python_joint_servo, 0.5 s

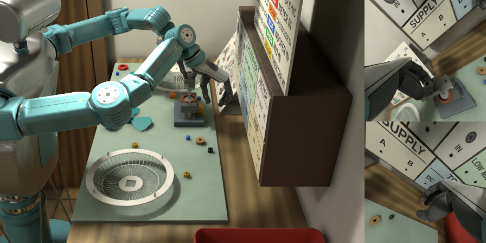R joints 108 2 -67 58 47 -94 59, 682 -33 1027, 0 0 -100, 98 -20 0, 24, tips 15 28 124, 24 66 125, 6 66 126. L joints 107 42 -74 101 61 -91 64, 612 206 1000, 2 0 -100, -99 -16 -2, 17, tips 15 -31 124, 24 -62 126, 7 -63 125. Torso joints 192. Base. Camera 573 -1144 1671, 1 84 -54, 100 -1 1
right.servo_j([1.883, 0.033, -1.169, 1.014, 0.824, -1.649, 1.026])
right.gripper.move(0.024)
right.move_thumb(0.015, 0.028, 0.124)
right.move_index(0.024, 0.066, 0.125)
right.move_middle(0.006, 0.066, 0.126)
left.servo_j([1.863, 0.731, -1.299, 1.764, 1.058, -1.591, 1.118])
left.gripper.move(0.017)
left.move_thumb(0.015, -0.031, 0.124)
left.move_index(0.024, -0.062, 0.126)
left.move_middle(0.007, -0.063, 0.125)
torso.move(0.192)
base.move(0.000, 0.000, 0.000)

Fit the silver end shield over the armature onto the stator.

right.servo_j([1.883, 0.034, -1.169, 1.015, 0.824, -1.649, 1.027])
right.move_thumb(0.015, 0.027, 0.124)
right.move_index(0.024, 0.067, 0.125)
left.servo_j([1.796, 0.757, -1.317, 1.806, 1.004, -1.547, 1.149])
left.gripper.move(0.002)
left.move_thumb(0.017, -0.046, 0.119)
left.move_index(0.022, -0.054, 0.123)
left.move_middle(0.006, -0.056, 0.122)
